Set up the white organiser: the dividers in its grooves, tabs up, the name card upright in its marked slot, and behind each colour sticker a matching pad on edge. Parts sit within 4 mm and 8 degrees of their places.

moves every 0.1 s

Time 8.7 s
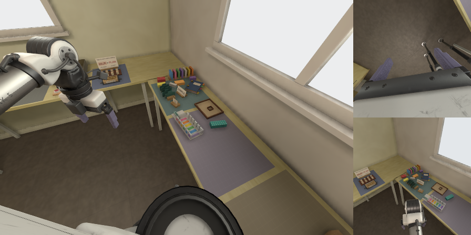C548 R432587323499600500598501479110e420545235 E512547

hold
Re497506502
Re493516505
Re491524507
Re493520506
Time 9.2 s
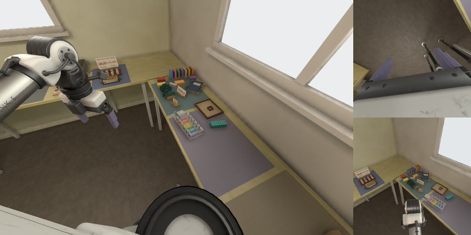C548 R432587323500600501598501479110e417550237 E512547

hold
hold
hold
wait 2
B501502499
B502504498
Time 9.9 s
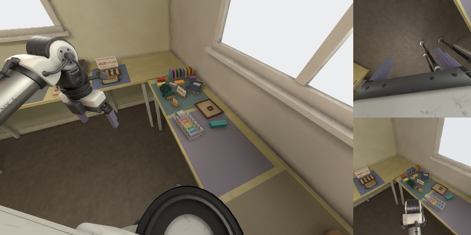C548 R432587323499600501598501479110e417553237 E512547

B503507497
B505509496
B506511494
B507513493
B507515492
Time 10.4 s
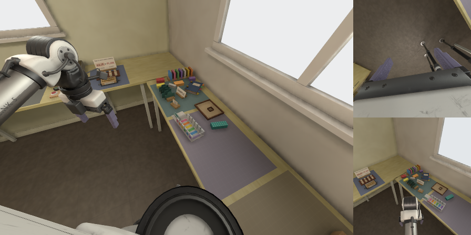C548 R432587323499600501598501479110e416553237 E512547

B509517492
B510519491
B511521490
B512523488
B513525487
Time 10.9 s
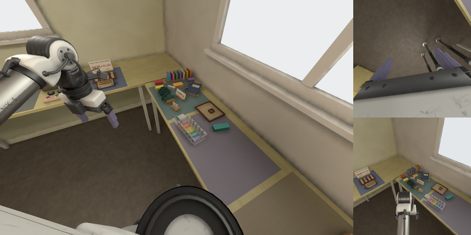C548 R432587323499600501598501479110e417553236 E512547

B514527486
B515529486
B516531485
B517532484
B517534483
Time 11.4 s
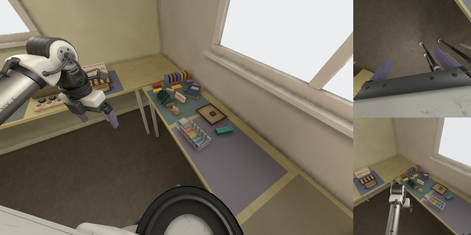C548 R432587323499600501598501479110e418553236 E512547

B518535482
B519537482
B520538481
B521539480
B522540480
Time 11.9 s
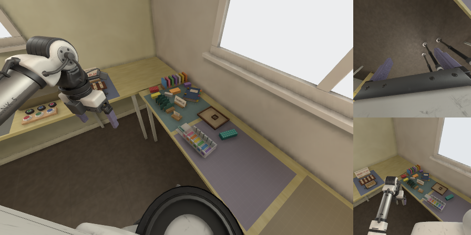C548 R432587323499600501598501479110e418553235 E512547

B522542479
B522543479
B523544478
B524544478
B524545477
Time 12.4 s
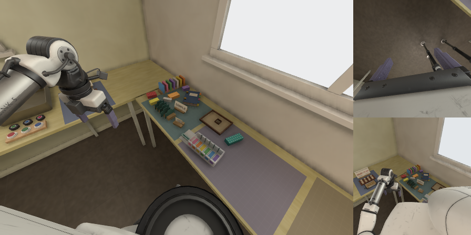C548 R432587323499600501598501479110e417553238 E512547

B524546477
B524546477
B525546477
B525547476
B525548476
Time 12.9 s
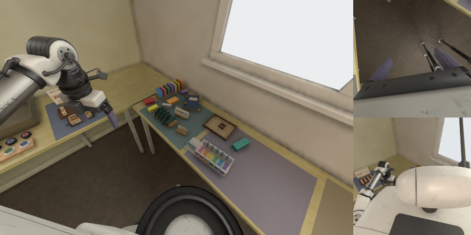C548 R432587323499600500598501479110e418553235 E512547

B525548476
B525547477
B525547476
B525547476
B525547476
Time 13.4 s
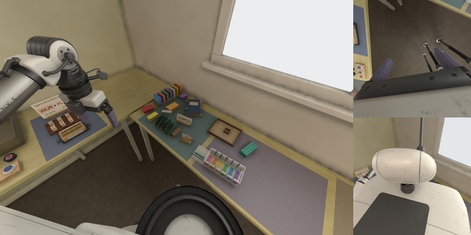C548 R432587323499600501598501479110e417553238 E512547

B525546477
B525546477
B524545478
B523545478
B523544478
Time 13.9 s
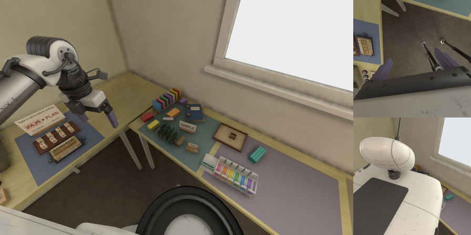C548 R432587323499600501598501479110e418553235 E512547

B523543478
B522542479
B522541479
B521540480
B520539481
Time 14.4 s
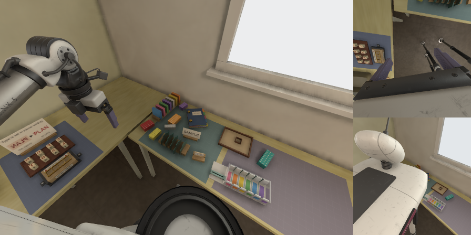C548 R432587323499600500598501479110e418553236 E512547

B519537482
B519536482
B518534482
B518533483
B517531484
